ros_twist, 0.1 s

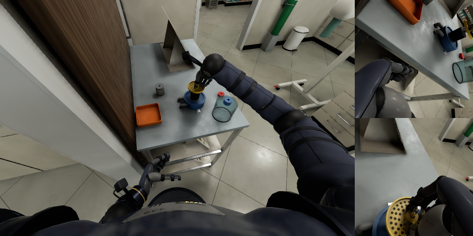R 632 -130 133, 12 24 -96, 90 -43 0, 15, tips 15 30 124, 22 59 126, 4 60 125, -13 56 122, -28 57 109. L 261 9 55, 28 -95 -17, -84 -33 43, 96, tips 15 12 123, 21 -106 124, 4 -106 125, -13 -107 122, -28 -104 102. Camera 123 -4 572, 57 -3 -82, -6 -100 0

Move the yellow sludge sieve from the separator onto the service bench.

right_twist: {linear: {x: 0.003, y: 0.002, z: 0.169}, angular: {x: 0.00, y: 0.00, z: 0.00}}
right_gripper: {position: 0.000}
right_thumb: {thumb_x: 0.000, thumb_y: 0.000, thumb_z: 0.000}
right_index: {index_x: 0.000, index_y: 0.000, index_z: 0.000}
right_middle: {middle_x: 0.000, middle_y: 0.000, middle_z: 0.000}
right_ring: {ring_x: 0.000, ring_y: 0.000, ring_z: 0.000}
right_little: {little_x: 0.000, little_y: 0.000, little_z: 0.000}
left_twist: {linear: {x: 0.000, y: 0.000, z: 0.000}, angular: {x: 0.00, y: 0.00, z: 0.00}}
left_gripper: {position: 0.096}
left_thumb: {thumb_x: 0.000, thumb_y: 0.000, thumb_z: 0.000}
left_index: {index_x: 0.000, index_y: 0.000, index_z: 0.000}
left_middle: {middle_x: 0.000, middle_y: 0.000, middle_z: 0.000}
left_ring: {ring_x: 0.000, ring_y: 0.000, ring_z: 0.000}
left_little: {little_x: 0.000, little_y: 0.000, little_z: 0.000}
